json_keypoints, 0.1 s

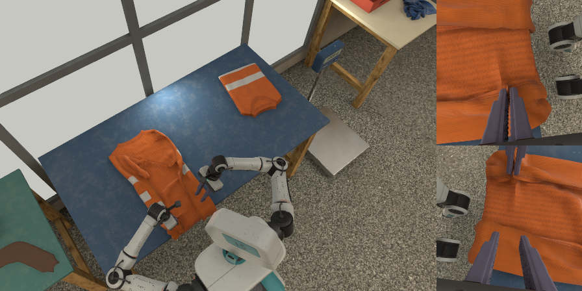R 422 -80 86, 0 44 -90, 100 1 0, 34. L 410 86 46, 1 -26 -97, -100 -1 0, 4. Base. Camera -91 250 1684, 38 -32 -87, -60 -80 3
{"right": {"points": [422.9, -132.2, 193.8, 395.5, -80.1, 85.9, 449.2, -79.4, 85.9]}, "left": {"points": [409.4, 116.6, 162.5, 397.9, 85.8, 46.4, 422.4, 86.1, 46.5]}, "base": [0.0, 0.0, 0.000]}

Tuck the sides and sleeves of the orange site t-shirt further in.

{"right": {"points": [423.1, -132.0, 193.7, 395.7, -80.0, 85.8, 449.4, -79.2, 85.8]}, "left": {"points": [410.2, 110.0, 162.8, 397.7, 79.2, 46.8, 424.1, 79.5, 46.9]}}
